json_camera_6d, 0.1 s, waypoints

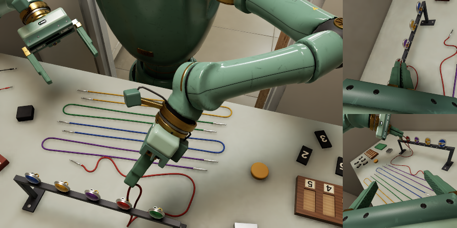R -229 -113 712, 58 82 -5, -80 55 -24, 110. L -70 116 568, -57 78 27, 7 -28 96, 3. Camera 699, 0 -59 -81
{"right": {"position": [-0.229, -0.113, 0.712], "rotation": [0.174, -0.177, -0.969, -0.798, 0.551, -0.244], "gripper": 0.110}, "left": {"position": [-0.070, 0.116, 0.568], "rotation": [-0.821, -0.561, -0.101, 0.075, -0.282, 0.956], "gripper": 0.003}}

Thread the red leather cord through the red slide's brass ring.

{"right": {"position": [-0.229, -0.113, 0.712], "rotation": [0.174, -0.178, -0.969, -0.799, 0.550, -0.244], "gripper": 0.110}, "left": {"position": [-0.056, 0.118, 0.584], "rotation": [-0.821, -0.561, -0.101, 0.077, -0.285, 0.956], "gripper": 0.004}}
